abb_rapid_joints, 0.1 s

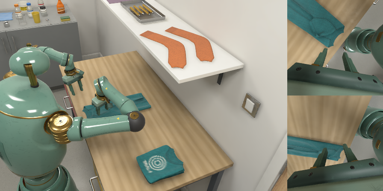R joints 108 44 -84 131 -115 102 -36, 393 -115 167, 6 18 -98, -100 -4 -7, 50. L joints 102 48 -77 133 129 -104 32, 386 125 171, 5 -22 -97, -100 -5 -4, 50. Torso joints 241. Base. Camera -225 -1027 1142, 56 54 -62, 71 -70 3
T_ROB_R: MoveAbsJ [107.5,43.8,-84.3,130.9,-115.5,101.7,-36.5], vmax, fine, tool0;
T_ROB_R: g_MoveTo 50.3;
T_ROB_L: MoveAbsJ [102.0,47.5,-77.4,133.1,129.2,-104.3,31.7], vmax, fine, tool0;
T_ROB_L: g_MoveTo 49.6;
Set_torso [240.5];
Set_base [0.0,0.0,0.0];

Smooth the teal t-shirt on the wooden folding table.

T_ROB_R: MoveAbsJ [106.4,45.4,-82.2,133.3,-113.9,100.9,-33.0], vmax, fine, tool0;
T_ROB_L: MoveAbsJ [101.7,47.3,-76.2,133.8,130.2,-106.2,30.9], vmax, fine, tool0;
Set_base [0.0,-0.2,0.0];
